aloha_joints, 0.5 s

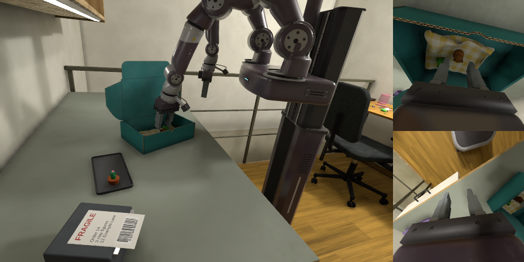R joints 4 25 27 134 -1 -10 1, 295 -204 149, 6 0 -100, 6 100 0, 40. L joints -14 33 60 64 37 12 -67, 468 60 65, 18 -17 -97, 71 71 1, 42. Torso joints 789. Base. Camera 347 888 413, -3 -92 -40, -100 -1 9
[-0.243, 0.582, 1.052, 1.123, 0.647, 0.204, -1.166, 0.45, 0.066, 0.437, 0.480, 2.335, -0.020, -0.176, 0.010, 0.42, 0.789, 0.000, 0.000, 0.000]

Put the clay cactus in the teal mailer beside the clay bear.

[-0.047, 0.516, 0.825, 1.382, 0.433, 0.214, -0.801, 0.45, 0.067, 0.437, 0.480, 2.335, -0.020, -0.176, 0.010, 0.42, 0.789, 0.000, 0.000, 0.000]
